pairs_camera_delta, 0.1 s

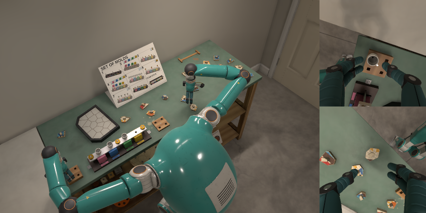R 195 -60 1663, 8 64 76, -19 76 -62, 67, tips 0 -43 145, 12 42 147, -12 42 147. L -501 369 1407, 7 64 77, -75 -47 46, 42, tips 0 30 146, 12 -29 147, -12 -29 147. Base. Camera 1354, -7 -64 -76

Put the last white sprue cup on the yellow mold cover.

R: position x=+0 y=+0 z=+0 grip=+1 thumb thumb_x=+0 thumb_y=+0 thumb_z=+0 index index_x=+0 index_y=+0 index_z=+0 middle middle_x=+0 middle_y=+0 middle_z=+0 | L: position x=+0 y=+3 z=+3 grip=+1 thumb thumb_x=+0 thumb_y=+0 thumb_z=+0 index index_x=+0 index_y=+0 index_z=+0 middle middle_x=+0 middle_y=+0 middle_z=+0 | base forward=+0 left=+0 turn_left=+0.0
